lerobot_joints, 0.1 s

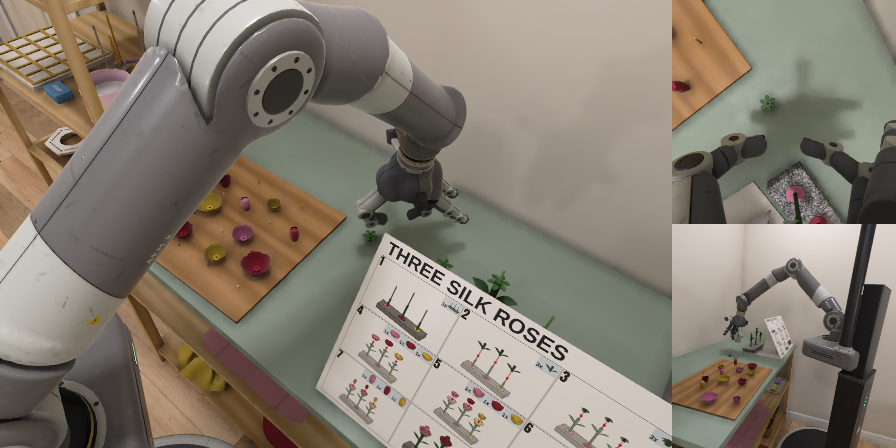R joints -7 42 15 89 -16 51 17, 656 229 101, 5 17 -98, 98 -20 2, 39, tips 0 -33 158, 30 125 157, 0 30 160, -30 124 158. Torso joints 766. Camera 268 -271 764, 31 60 -74, 91 -42 3
{"j1.pos": -7.2, "j2.pos": 42.0, "j3.pos": 14.5, "j4.pos": 89.0, "j5.pos": -15.5, "j6.pos": 51.5, "j7.pos": 16.8, "grip.pos": 26, "thumb_x.pos": 0.0, "thumb_y.pos": -32.6, "thumb_z.pos": 158.0, "index_x.pos": 30.3, "index_y.pos": 124.6, "index_z.pos": 157.0, "middle_x.pos": 0.0, "middle_y.pos": 30.1, "middle_z.pos": 160.2, "ring_x.pos": -30.3, "ring_y.pos": 123.6, "ring_z.pos": 158.0, "t1.pos": 766.0}

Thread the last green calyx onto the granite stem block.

{"j1.pos": -9.9, "j2.pos": 44.4, "j3.pos": 15.1, "j4.pos": 90.0, "j5.pos": -15.5, "j6.pos": 47.2, "j7.pos": 17.8, "grip.pos": 26, "thumb_x.pos": 0.0, "thumb_y.pos": -32.5, "thumb_z.pos": 158.0, "index_x.pos": 30.3, "index_y.pos": 125.1, "index_z.pos": 157.0, "middle_x.pos": 0.0, "middle_y.pos": 30.8, "middle_z.pos": 159.6, "ring_x.pos": -30.3, "ring_y.pos": 125.0, "ring_z.pos": 157.0, "t1.pos": 766.0}
